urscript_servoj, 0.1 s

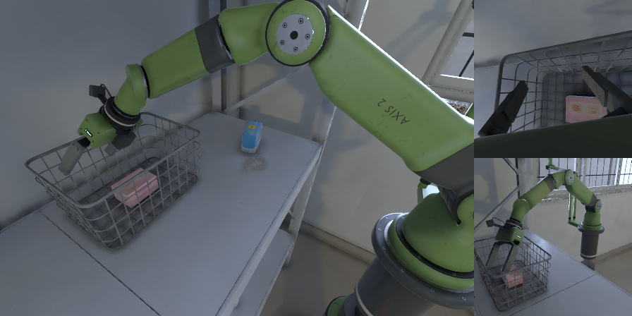R joints -12 54 63 20 30 154, 661 188 121, 58 33 -75, 24 -94 -23, 104. Camera 174 369 427, 41 -70 -59, -85 -53 3
servoj([-0.2076, 0.9350, 1.0980, 0.3546, 0.5204, 2.6895])
rq_move(0)

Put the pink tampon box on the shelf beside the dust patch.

servoj([-0.2224, 0.9833, 0.9673, -0.0251, 0.7631, 2.9207])
